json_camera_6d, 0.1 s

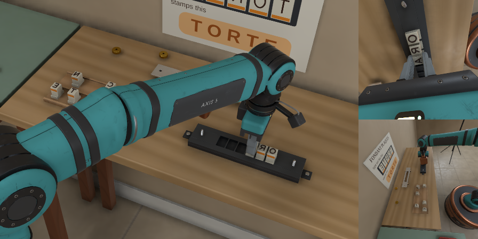R 169 57 1150, -3 70 71, -40 64 -65, 21. Camera 897, 2 -70 -71
{"arm": {"position": [0.169, 0.057, 1.150], "rotation": [0.914, 0.307, -0.265, -0.405, 0.644, -0.649], "gripper": 0.021}}

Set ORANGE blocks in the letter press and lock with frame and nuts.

{"arm": {"position": [0.170, 0.059, 1.153], "rotation": [0.914, 0.307, -0.265, -0.405, 0.644, -0.649], "gripper": 0.015}}
